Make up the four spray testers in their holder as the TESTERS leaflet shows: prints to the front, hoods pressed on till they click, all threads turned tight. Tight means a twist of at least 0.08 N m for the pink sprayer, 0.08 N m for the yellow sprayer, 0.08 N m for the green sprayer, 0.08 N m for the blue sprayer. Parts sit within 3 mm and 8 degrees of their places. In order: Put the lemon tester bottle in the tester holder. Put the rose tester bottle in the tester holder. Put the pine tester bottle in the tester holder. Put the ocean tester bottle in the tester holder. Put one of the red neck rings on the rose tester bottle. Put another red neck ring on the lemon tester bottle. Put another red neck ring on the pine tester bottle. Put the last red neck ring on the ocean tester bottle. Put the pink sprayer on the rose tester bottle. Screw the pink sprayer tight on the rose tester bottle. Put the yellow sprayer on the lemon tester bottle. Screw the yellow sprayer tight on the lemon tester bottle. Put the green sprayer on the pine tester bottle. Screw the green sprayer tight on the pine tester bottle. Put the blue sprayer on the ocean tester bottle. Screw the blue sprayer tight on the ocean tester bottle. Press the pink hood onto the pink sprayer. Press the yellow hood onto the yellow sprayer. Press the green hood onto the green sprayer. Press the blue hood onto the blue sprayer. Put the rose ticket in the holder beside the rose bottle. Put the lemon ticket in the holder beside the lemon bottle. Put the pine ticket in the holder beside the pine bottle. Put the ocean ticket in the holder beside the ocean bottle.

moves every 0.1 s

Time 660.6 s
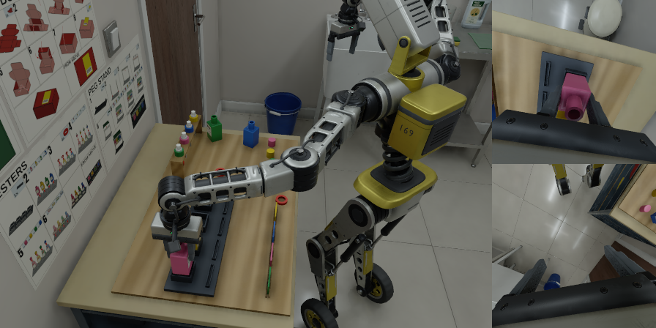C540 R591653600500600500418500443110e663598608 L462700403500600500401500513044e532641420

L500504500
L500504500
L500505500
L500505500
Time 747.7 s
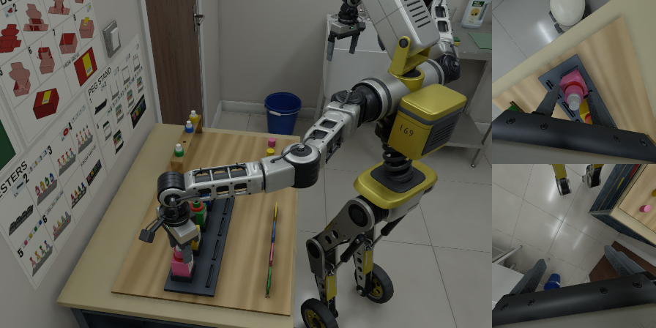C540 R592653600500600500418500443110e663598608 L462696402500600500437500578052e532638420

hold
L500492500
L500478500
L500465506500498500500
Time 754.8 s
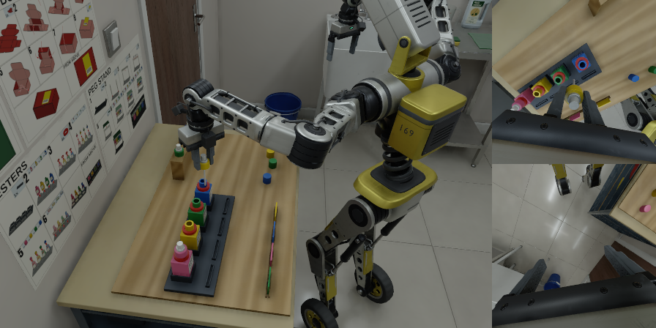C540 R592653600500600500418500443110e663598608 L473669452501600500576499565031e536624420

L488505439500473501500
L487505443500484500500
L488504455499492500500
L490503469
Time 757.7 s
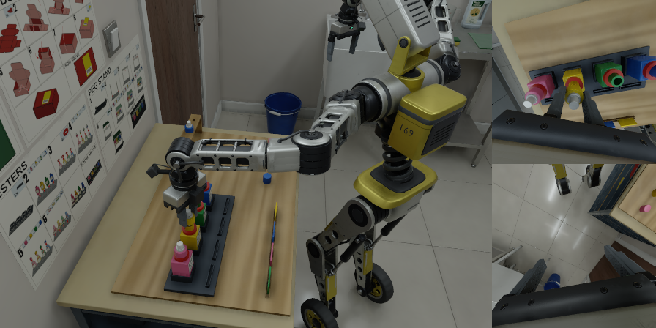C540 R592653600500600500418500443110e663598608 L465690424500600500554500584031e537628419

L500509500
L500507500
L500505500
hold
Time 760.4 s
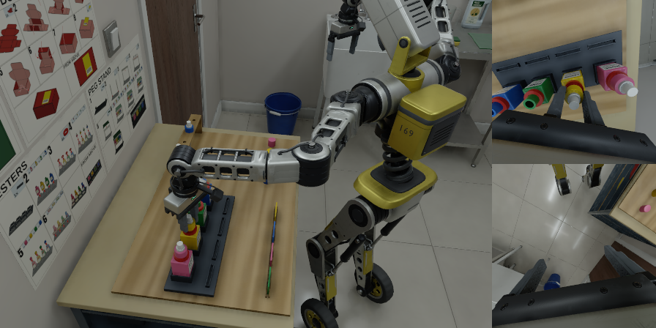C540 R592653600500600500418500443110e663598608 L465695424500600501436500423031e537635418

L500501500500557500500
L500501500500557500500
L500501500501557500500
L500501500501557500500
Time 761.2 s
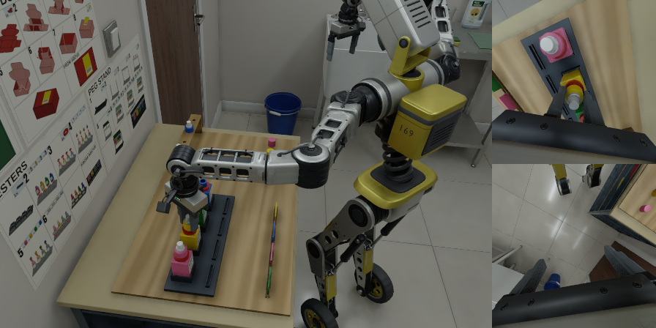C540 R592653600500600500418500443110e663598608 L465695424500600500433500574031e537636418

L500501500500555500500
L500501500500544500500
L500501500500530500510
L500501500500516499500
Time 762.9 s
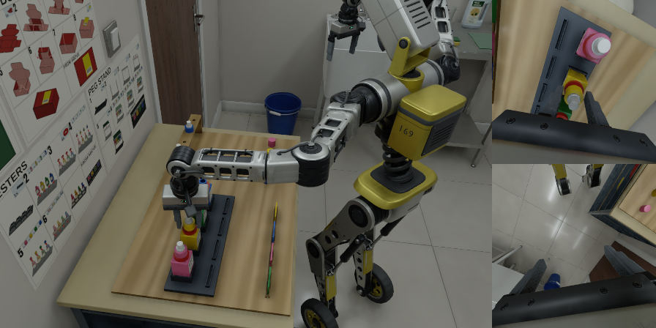C540 R592653600500600500418500443110e663598608 L465695424500600501401500485041e537635418

L501500500500442500500
L501500500501441500500
L500500500500441500500
L500500501500442500500
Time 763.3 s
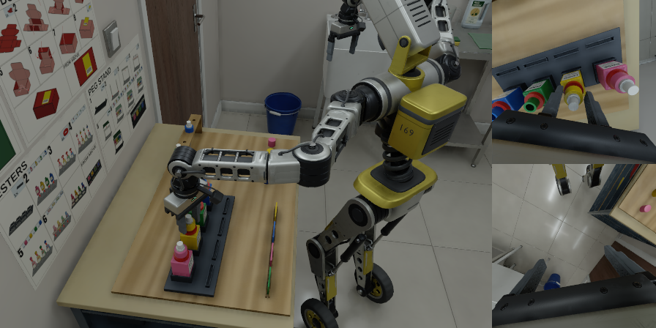C540 R592653600500600500418500443110e663597608 L465695424499600500449500414041e537635417

L500500501500442500500
L500500500501441500500
L500500500501441500500
L500500500500441500500
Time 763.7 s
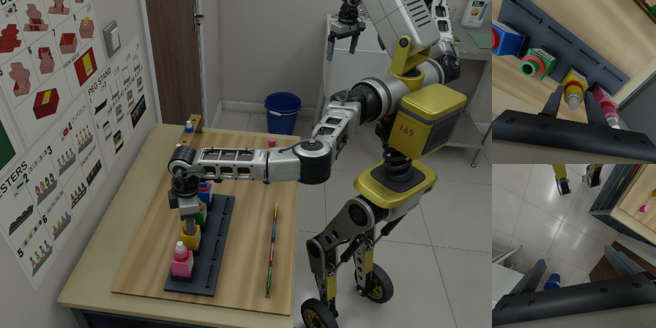C540 R592653600500600500418500443110e663597608 L465695424499600500534501406041e538633418

L500500501500442500500e500500500
L500500501500442500500
L500500500501441500500
L499500500501441500500
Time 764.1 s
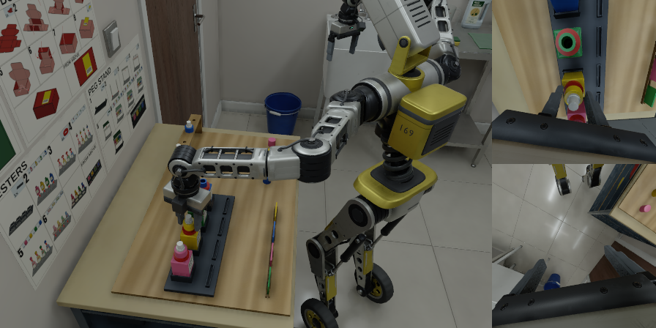C540 R592653600500600500418500443110e663597608 L465695424499600500594501467041e537632418

L499500500500442500500
L500500500500442499500
L500500500500441499500
L500500500500441500500e501500500
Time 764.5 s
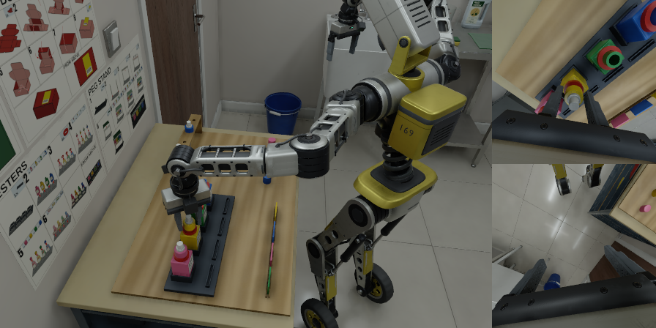C540 R592653600500600500418500443110e663597608 L465695424501600499586500551041e536630419

L500500500500444501500
L500500499500456500500
L500500500500469500486
L500500501500484500500
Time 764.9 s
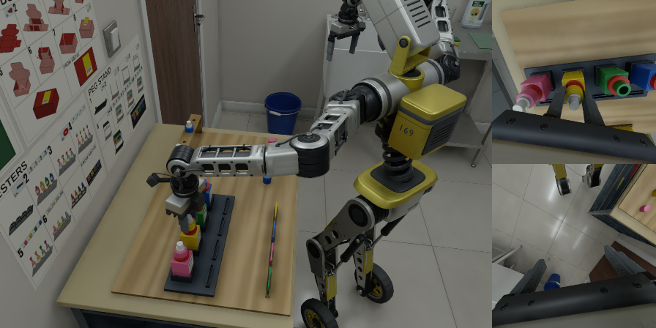C540 R592653600500600500418500443110e663597608 L465695424500600500543500590031e536630419

L500500500500495500493
hold
hold
hold
L500500500500514500500
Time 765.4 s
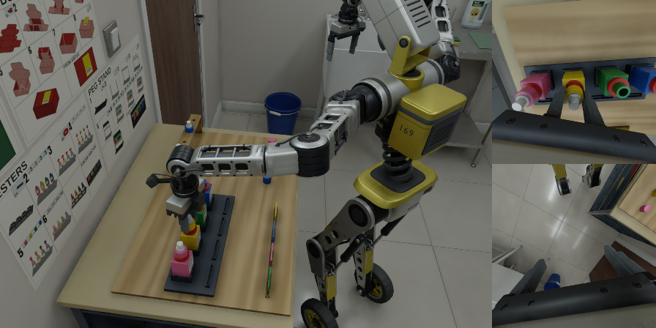C540 R592653600500600500418500443110e663597608 L465695424500600500544500590031e536630419

L500500500500529500500
L500500500500543500500
L500500500500553500500
L500500500500557500500
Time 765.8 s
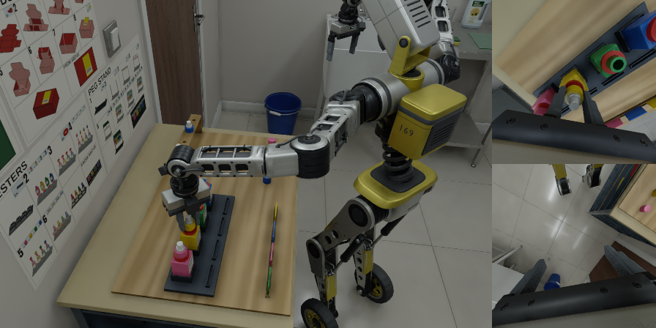C540 R592653600500600500418500443110e663597608 L465695424500600499591500542031e536630419

L500500500500558500500
L500500500500559500500
L500500500500559500500e503508498
L501500501500559500500
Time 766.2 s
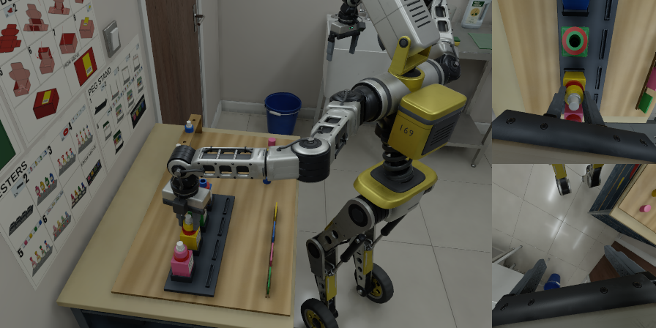C540 R592653600500600500418500443110e663597608 L465695424499600499590500457031e537632418

L501500501500558500500
L500500501501558500500
L500500500501559500500
L500500500500559500500
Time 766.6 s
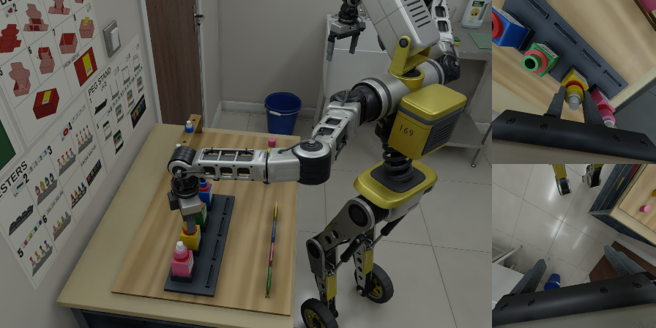C540 R592653600500600500418500443110e663597608 L465695424499600500524501403031e537634418

L500500501500559500500
L500500501500559500500
L500500500500558500500
L500500500500558500500
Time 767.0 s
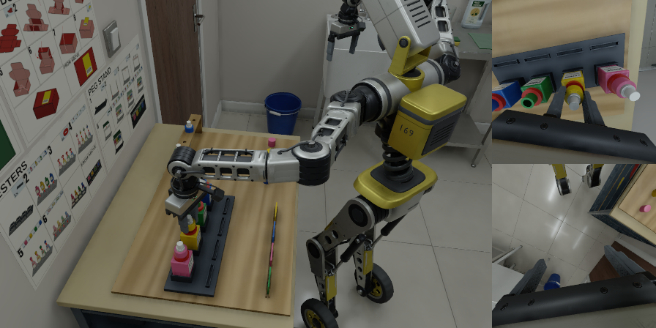C540 R592653600500600500418500443110e663597608 L465696424499600501441500420031e537634418

L500500500500559500500e499505500
L500500500500559500500
L500500500500558500500
L500500500500558500500
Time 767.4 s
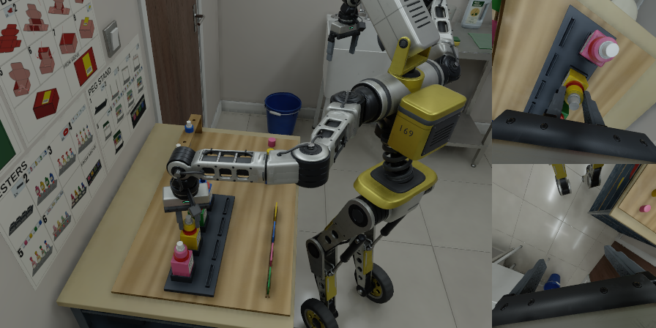C540 R591653600500600500418500443110e663598608 L465696424500600501400500495031e537636418

L500500500500559500500
L500500500500559500500
L500500500500559500500
L500500500500558500500e499504500
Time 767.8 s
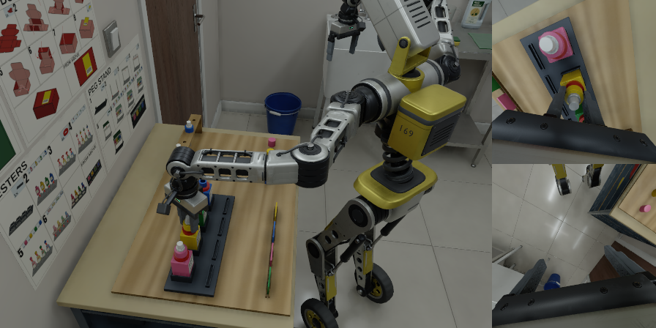C540 R592653600500600500418500443110e663598608 L465696424500600500433500574031e537636418

L500500501500556500500
L500500501500545500500
L500500500500531500510
L500500500500516500500
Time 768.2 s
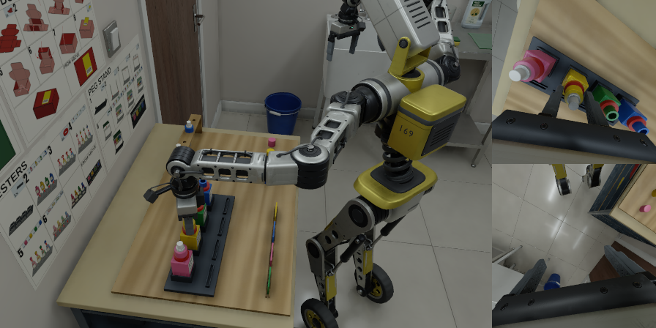C540 R592653600500600500418500443110e663598608 L465696424501600500485500599041e537637418

hold
hold
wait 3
L500500500500487500500
L500500500500471500500
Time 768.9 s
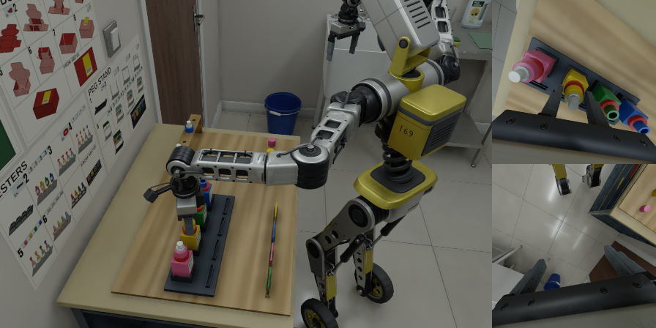C540 R592653600500600500418500443110e663598608 L465696424501600500479500598041e537637418

L500500500500457500500
L500500500500448500500e499501500
L500500500500444500500
L500500499500442500500
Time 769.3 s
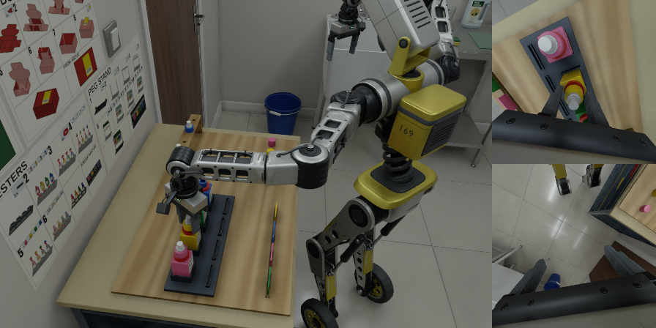C540 R592653600500600500418500443110e663598608 L465696424501600500419500559041e537636418

L500500499500442500500
L500500500500442500500
L501500500500442500500e501502499
L501500500500442500500
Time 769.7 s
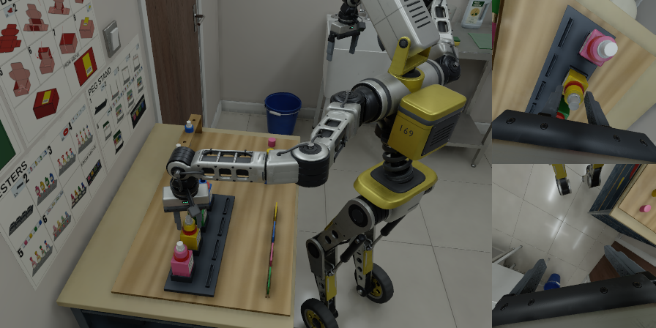C540 R592653600500600500418500443110e663598608 L465696424500600500403500476041e537636418

L500500500501442500500
L500500500500442500500
L500500500500442500500
L500500500500442500500
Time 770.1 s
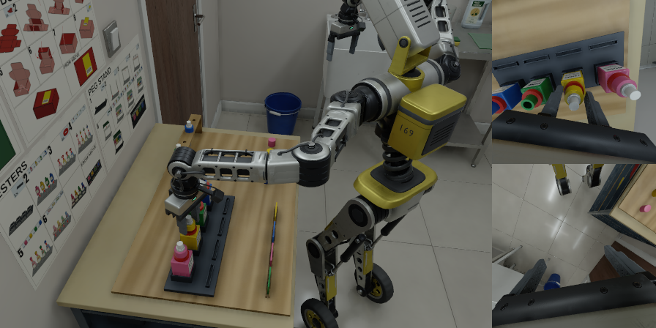C540 R592653600500600500418500443110e663598608 L465696424499600501456500410041e537635418

L500500500500442500500
L500500501500442500500
L501500501501442500500e499499500
L501500500501443500500
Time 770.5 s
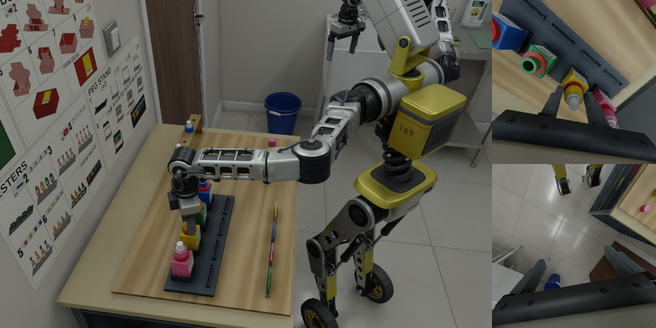C540 R592653600500600500418500443110e663598608 L465696424499600500541500409041e537633418

L500500500500443500500
L500500500500442500500
L500500501500442500500e500499500
L500500500500442500500
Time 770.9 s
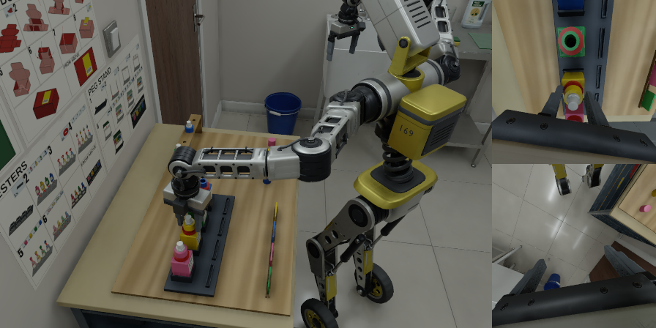C540 R592653600500600500418500443110e663597608 L465696424499600500596501472041e537632418

L499500500500442500500
L500500500500442500500
L500500501501442500500
L500500500501444500500
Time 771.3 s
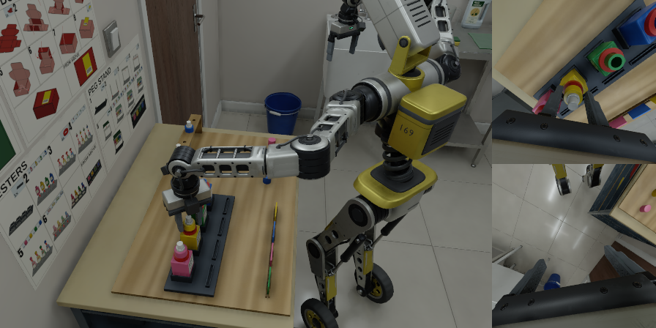C540 R592653600500600500418500443110e663597608 L465696424500600500583500556041e537630418

L499500500500456500500
L500500500500470500485
L500500500500484500500
hold
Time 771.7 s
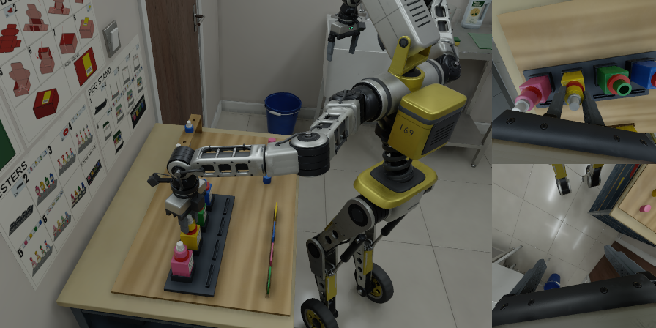C540 R592653600500600500418500443110e663597608 L465696424500600500547500588031e536629419

hold
L500500500500500500493
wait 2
L500500500500514500504e501505499
L501500500500529500500
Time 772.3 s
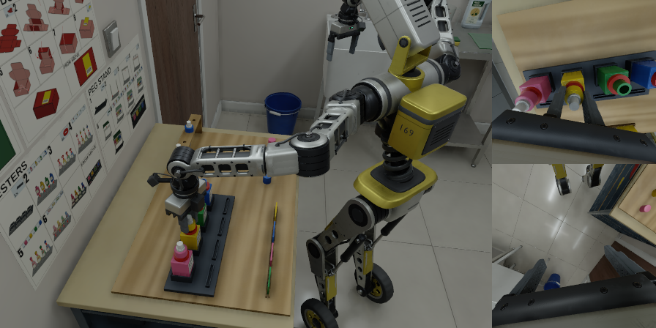C540 R592653600500600500418500443110e663597608 L465696424500600500554500584031e536630419

L501500500499542500500
L501500499500550500500
L500500499500554500500
L500500500500556500500
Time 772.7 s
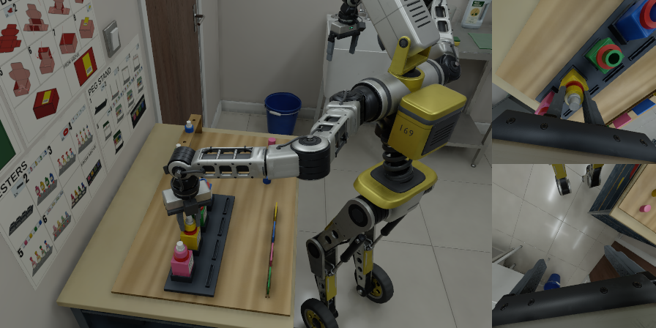C540 R592653600500600500418500443110e663598608 L465696424500600500596500529031e537631418

L501500500499556500500
L501500500500556500500
L500500500500555500500
L500500500500555500500e500506499
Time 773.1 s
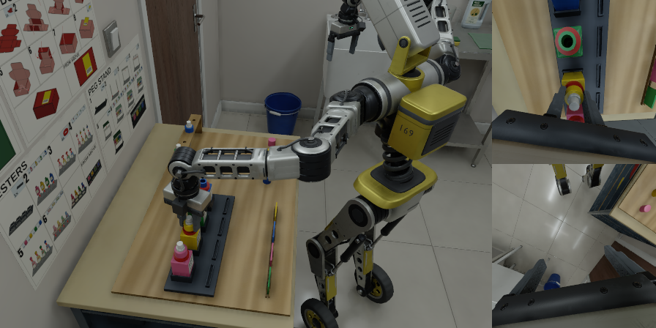C540 R592653600500600500418500443110e663598608 L465696424499600500586501448031e537632418

L500500500500556500500
L500500500500556500500
L500500500500556500500
L500500500500556500500
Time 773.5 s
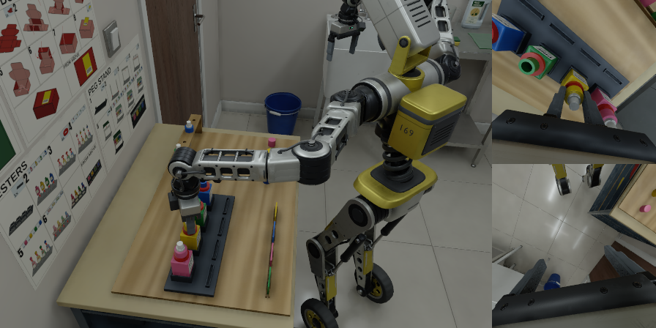C540 R592653600500600500418500443110e663597608 L465696424499600500519500402031e537634418

L500500500500555499500
L500500500500555499500
L500500500500556500500e498505500
L500500500500556500500
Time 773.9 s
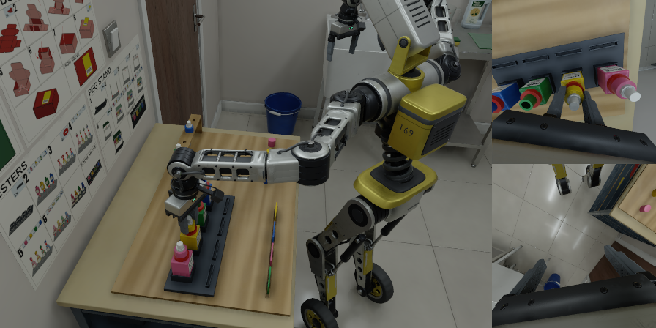C540 R592653600500600500418500443110e663598608 L465696423500600500440500420031e537635418

L500499500500555500500
L500499500500555500500
L500500500500556499500
L500500501500556499500
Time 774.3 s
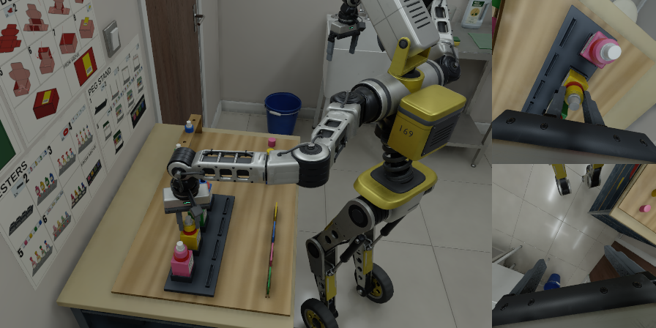C540 R591653600500600500418500443110e663598608 L465696424500600500400500491031e537636418

L500500501500555500500
L500500500500556500500
L501500500500556499500e499504500
L500499501500554499500
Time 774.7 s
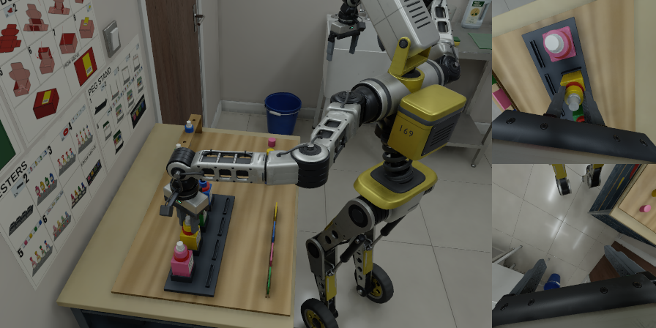C540 R592653600500600500418500443110e663598608 L465696424500600500426500567032e537636418

L500500501500544500500
L500500501500531500500
L500500500500517500500
L500500500
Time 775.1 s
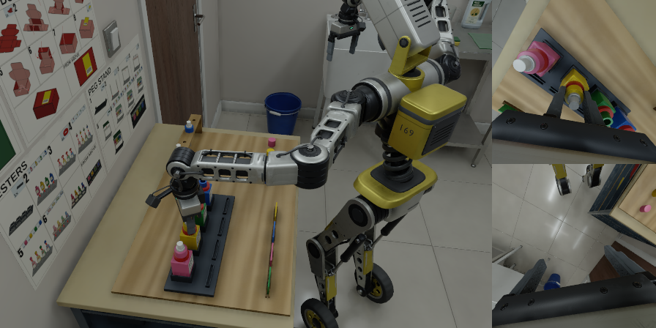C540 R592653600500600500418500443110e663597608 L465696424501600500465500594031e536637418

hold
hold
L500500500500501500521
hold
